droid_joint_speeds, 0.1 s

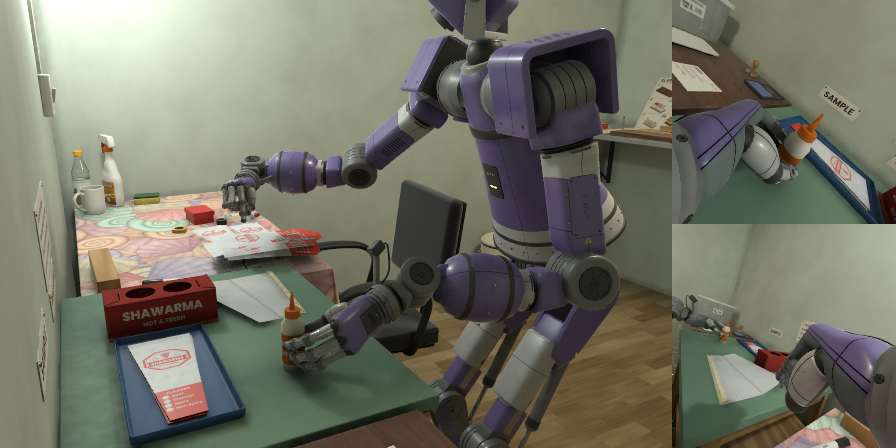R joints 52 38 2 57 109 -88 -71, 525 -302 112, 10 66 -74, 51 61 61, 0, tips 21 44 80, 18 47 124, 6 43 74, -10 40 67. L joints 11 12 -8 112 -38 -37 123, 516 225 49, 84 -35 -41, -40 -92 -3, 31, tips 15 -19 125, 21 -66 125, 4 -65 126, -13 -62 121. Torso joints 445. Base. Camera 675 989 458, -27 -92 -27, -96 29 -1

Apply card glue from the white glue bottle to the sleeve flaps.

[0.00, 0.00, 0.00, 0.00, 0.00, 0.00, 0.00, 1.00, 0.000, 0.000, 0.000, 0.000, 0.000, 0.000, 0.000, 0.000, 0.000, 0.000, 0.000, 0.000, 0.00, 0.00, 0.00, 0.00, 0.00, 0.00, 0.00, 0.65, -0.005, 0.052, 0.005, 0.001, -0.032, 0.005, -0.010, -0.033, 0.007, 0.000, -0.022, 0.001, 0.000, 0.000, 0.000, 0.00]
